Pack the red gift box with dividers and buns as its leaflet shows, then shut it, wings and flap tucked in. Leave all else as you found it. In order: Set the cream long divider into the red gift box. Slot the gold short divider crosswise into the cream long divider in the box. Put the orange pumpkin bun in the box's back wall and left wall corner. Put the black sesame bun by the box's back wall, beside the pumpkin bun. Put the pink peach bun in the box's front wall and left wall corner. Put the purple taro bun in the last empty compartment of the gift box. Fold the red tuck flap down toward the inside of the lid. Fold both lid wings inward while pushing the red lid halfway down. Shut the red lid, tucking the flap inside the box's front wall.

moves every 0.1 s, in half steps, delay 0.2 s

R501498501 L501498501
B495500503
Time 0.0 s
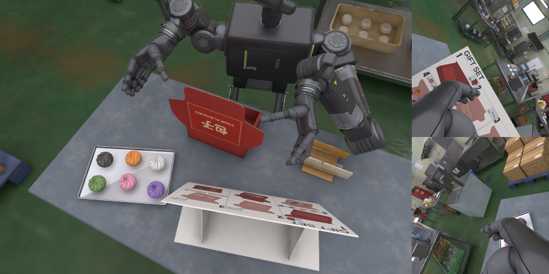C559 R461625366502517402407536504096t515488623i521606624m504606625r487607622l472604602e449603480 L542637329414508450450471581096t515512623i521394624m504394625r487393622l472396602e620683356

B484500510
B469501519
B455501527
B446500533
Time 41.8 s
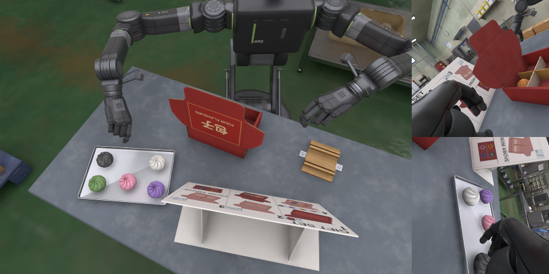C559 R420696372464590476555500417040t515509625i515584625m506544574r490540566l478539560e425666480 L577672365462591483583542537030t515476624i523431625m506430625r490460566l478461559e674666424

R457504440500498503500
R471500456
R489496475
R498494491
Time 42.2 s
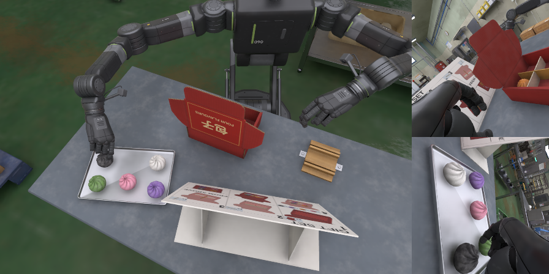C559 R409698358464590476556500417040t515509625i515584625m506544574r490540566l478539560e429667463 L577672365462591483583542537030t515476624i523431625m506430625r490460566l478461559e674667424

hold
hold
hold
hold
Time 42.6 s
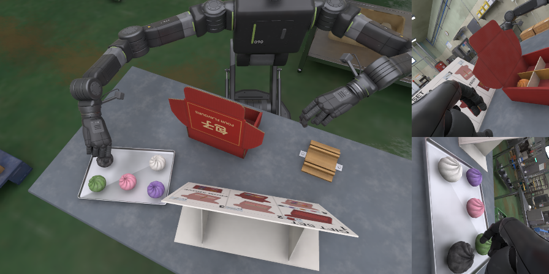C559 R407698356464590476556500417040t515509625i515584625m506544574r490540566l478539560e431667458 L577672365462591483583542536030t515476624i523431625m506430625r490460566l478461559e674667424

hold
R506496500
hold
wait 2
R500512503t500502500i500497500
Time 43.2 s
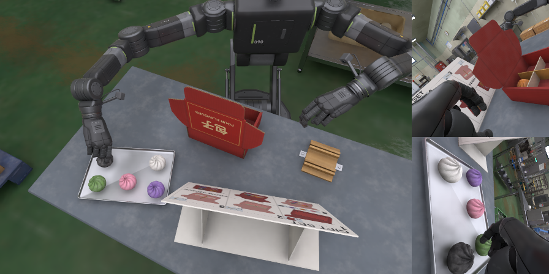C559 R408698355464590476556500417040t515509625i515584625m506544574r490540566l478539560e431667458 L577672365462591483583542537030t515476624i523431625m506430625r490460566l478461559e674667424

R497526503t500504500i500494500
R497532503
R500524503t500504500i500495500
R503512503t500503500i500495500
R503504503t500503500i500495500
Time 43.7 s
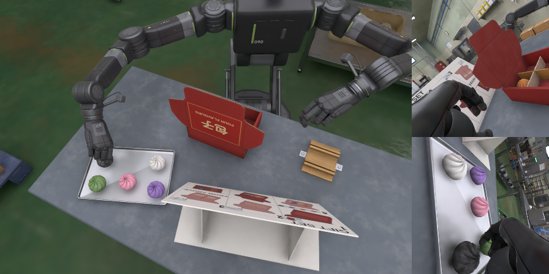C559 R407702355464590476556500417034t515512625i515579625m506544574r490540566l478539560e431668459 L577672365462591483583542537030t515476624i523431625m506430625r490460566l478461559e674667424

Rt500504500i500495500
Rt500504500i500501500
Rt501503500i501497500
Rt501507499i501492499m500500498r500501498l501501498
